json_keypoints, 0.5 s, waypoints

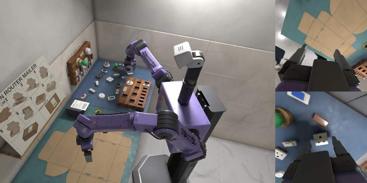R 208 -757 48, 0 0 -100, -98 -19 1, 72. L 554 140 273, 0 0 -100, 0 -100 0, 94. Base. Camera 473 655 1162, -18 -70 -69, -98 18 7
{"right": {"points": [208.5, -756.3, 167.9, 253.2, -747.8, 47.7, 162.6, -765.4, 48.2]}, "left": {"points": [554.0, 140.0, 393.3, 554.0, 83.0, 273.3, 554.0, 197.0, 273.3]}, "base": [0.0, 0.0, 0.000]}

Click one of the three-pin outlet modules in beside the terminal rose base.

{"right": {"points": [207.8, -755.6, 147.4, 253.5, -747.0, 27.5, 163.0, -764.6, 27.2]}, "left": {"points": [554.0, 140.4, 393.1, 554.0, 83.4, 273.1, 553.9, 197.4, 273.1]}, "base": [0.1, 0.0, 0.000]}
